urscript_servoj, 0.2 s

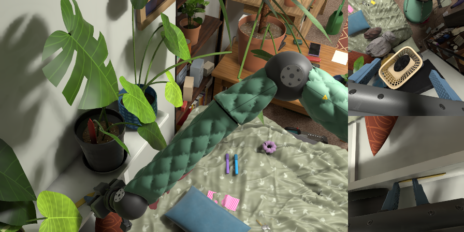R joints -55 137 20 83 -122 51 -69, 947 -682 1207, 48 -64 -60, 80 60 0, 29. L joints 134 21 -100 112 -49 82 -95, 534 -99 1518, 0 0 -100, 0 100 0, 110. Torso joints 869. Camera 884 -38 2160, -20 -67 -71, -96 28 1
servoj([-0.9682, 2.3923, 0.3438, 1.4554, -2.1328, 0.8953, -1.2037]) # right
rq_move(188) # right
servoj([2.3457, 0.3598, -1.7469, 1.9584, -0.8621, 1.4295, -1.6588]) # left
rq_move(0) # left
set_torso([0.869])

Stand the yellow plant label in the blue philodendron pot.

servoj([-0.9586, 2.3782, 0.3467, 1.4688, -2.1714, 0.8057, -1.2588]) # right
servoj([2.3460, 0.3616, -1.7467, 1.9592, -0.8621, 1.4297, -1.6594]) # left
